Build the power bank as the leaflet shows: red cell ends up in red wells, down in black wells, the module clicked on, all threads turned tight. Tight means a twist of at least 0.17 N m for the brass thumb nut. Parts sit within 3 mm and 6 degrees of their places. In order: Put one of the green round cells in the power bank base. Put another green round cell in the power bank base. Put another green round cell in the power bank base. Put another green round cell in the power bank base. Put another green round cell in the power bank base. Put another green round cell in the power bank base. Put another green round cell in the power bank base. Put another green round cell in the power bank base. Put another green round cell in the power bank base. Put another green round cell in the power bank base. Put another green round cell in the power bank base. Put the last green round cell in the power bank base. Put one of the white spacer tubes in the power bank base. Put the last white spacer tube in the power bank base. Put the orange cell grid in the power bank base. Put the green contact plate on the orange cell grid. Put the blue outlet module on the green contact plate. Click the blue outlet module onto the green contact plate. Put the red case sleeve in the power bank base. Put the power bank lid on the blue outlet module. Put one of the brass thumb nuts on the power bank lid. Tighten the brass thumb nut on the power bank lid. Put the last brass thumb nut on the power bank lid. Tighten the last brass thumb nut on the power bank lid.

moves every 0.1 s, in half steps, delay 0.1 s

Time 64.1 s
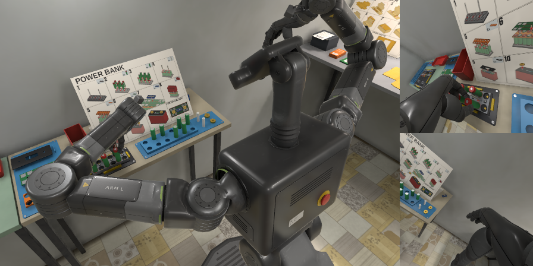C543 R565605470500600500444500583096t515488623i521606624m504606625r487607622l472604602e638607461 L421671417500600500598500479005t515467624i516439625m506455563r490457556l478458551e418620337

L500502497
hold
hold
hold
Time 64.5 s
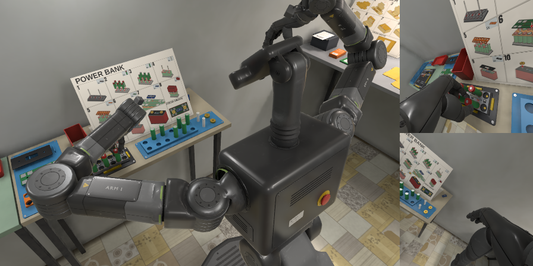C543 R565605470500600500444500583096t515488623i521606624m504606625r487607622l472604602e638607461 L421671417500600500598500479005t515467624i516439625m506455563r490457556l478458551e418620337

Lt501489496i502510497
Lt500496499i500503499
Lt500501500i500499500
L501494498t500501500
L501480498t500502500i500499500
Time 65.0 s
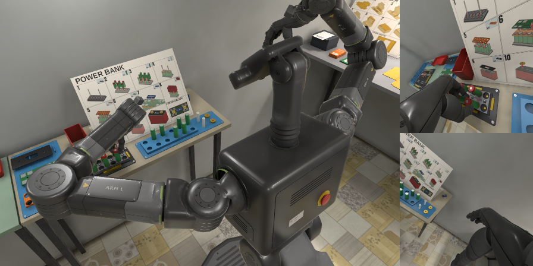C543 R565605470500600500444500583096t515488623i521606624m504606625r487607622l472604602e638607461 L421671417500600500598500480007t515469624i515437625m506455563r490457556l478458551e418620337

L501460498t500502500i500498500
L501438498t500502500
L504428501500504500500t500503500m500500502r500502502l500501502
L519442514500518500500i499498500m500503504r500501503l500501503e505470506
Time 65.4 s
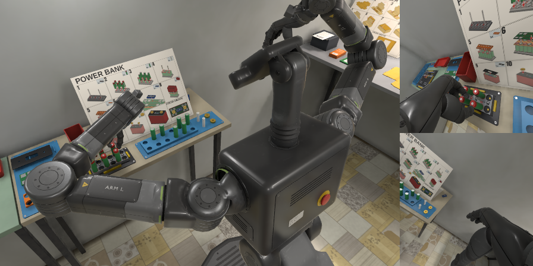C543 R565605470500600500444500583096t515488623i521606624m504606625r487607622l472604602e638607461 L421661417500600500598500479011t515471624i515436625m506455564r490457556l478458551e419617337

L535464534500532500500m500501507r500502507l501502506
L553490553500540500500i500499500m500500504r500500505l501501504
L562506564500544500500m500500503r500501503l500500503
L570518570500548500500m500500502r500500502l500500502
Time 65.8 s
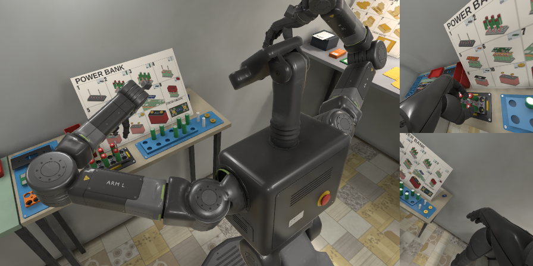C543 R565605470500600500444500583096t515488623i521606624m504606625r487607622l472604602e638607461 L430657427500600500589500455012t515472624i515434626m507457569r490458562l478460557e420614343

L571520571500550500500m500500502r500500502
L571520571503552500500m500500502r500500502e509506552
L567522568503552500500m500500502l501500501e510506547
L556528555501540498500m500500502r500501501e509508542
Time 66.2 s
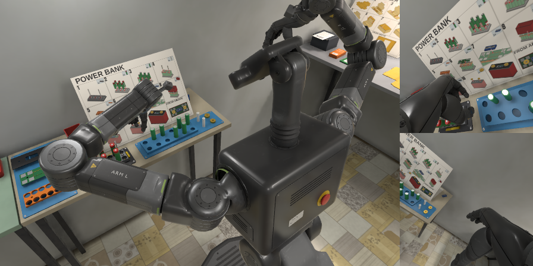C543 R565604470500600500444500583096t515488623i521606624m504606625r487607622l472604602e638607461 L444662441500600500568500427012t515472624i515434626m507457572r490459565l478460558e421615353

L541536538501526498500m500500502r500501501
L522544521l500501501
L508548506m500499502r500500501
L500534497500500500500
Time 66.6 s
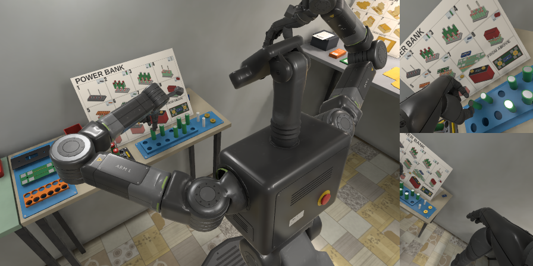C543 R565605471500600500444500583096t515488623i521606624m504606625r487607622l472604602e638607461 L449671447500600500559500420012t515472624i515434626m507457574r490460566l479461559e422619359

hold
hold
hold
hold
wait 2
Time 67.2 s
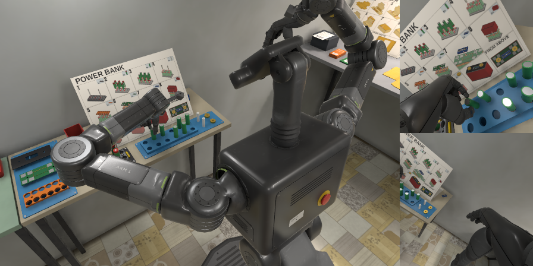C543 R565605470500600500444500583096t515488623i521606624m504606625r487607622l472604602e638607461 L449672447500600500559500420013t515472624i515434626m507456575r490460566l478461560e422620359

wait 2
Lt500497500i500503500
Lt500495500i500505500
Lt500495500i500505500
Lt500495500i500506500
Lt500499499i500502499
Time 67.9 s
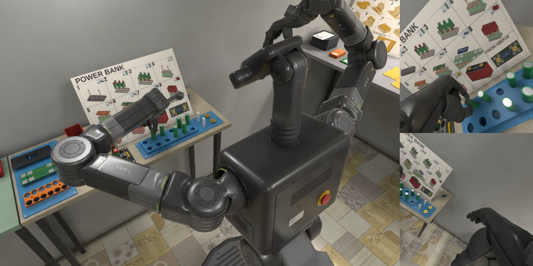C543 R565605470500600500444500583096t515488623i521606624m504606625r487607622l472604602e638607461 L449672447500600500559500420007t515469625i515438626m507456575r490460566l478461560e422620359

Lt501494498i501507498m500500499r500500499l501499499
Lt501488496i502512496m500500497r500500497l501500497
Lt501485495i502514495
Lm500500497r500500497l501500497
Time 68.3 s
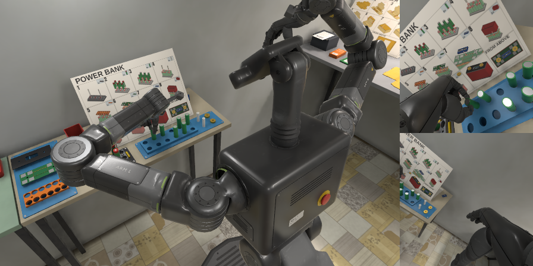C543 R565605471500600500444500583096t515488623i521606624m504606625r487607622l472604602e638607461 L449672447500600500559500420005t515468624i516440625m507456572r490460564l479461557e422620359

Lm500500497r500500497l501500497
Lt502486496m500500497
Lm500500497r500500497l500500498
Lm500500497r500500497l500500498
L501496498
